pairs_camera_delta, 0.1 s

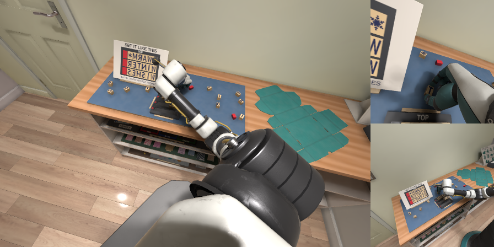R -44 -184 764, -25 44 86, 52 -69 51, 10, tips 15 30 125, 15 66 126, 6 43 74, -10 40 66, -21 39 59. Base. Head -47 52. Camera 567, 7 -55 -83

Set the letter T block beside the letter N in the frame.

position x=+1 y=-6 z=-9 grip=-10 thumb thumb_x=+1 thumb_y=+12 thumb_z=-4 index index_x=+2 index_y=-12 index_z=-4 middle middle_x=+0 middle_y=+0 middle_z=-3 ring ring_x=+0 ring_y=+0 ring_z=-3 little little_x=+1 little_y=+0 little_z=-3 | base forward=+0 left=+0 turn_left=+0.0
